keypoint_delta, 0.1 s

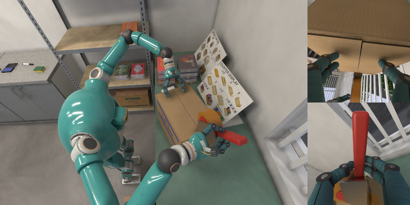R 210 538 266, 87 21 44, 21 66 -72, 16, tips 0 -16 145, 12 17 147, -12 16 147. L 74 699 634, 19 73 -65, 93 7 36, 87, tips 0 52 145, 12 -51 147, -12 -52 147. Base. Camera 1015, -7 78 63, 100 9 0

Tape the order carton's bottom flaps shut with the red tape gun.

R499500502503511489498491510t500524488i500478490m500480491 L500500500505501502497501498t500505500i500496500m500495500 B500500500
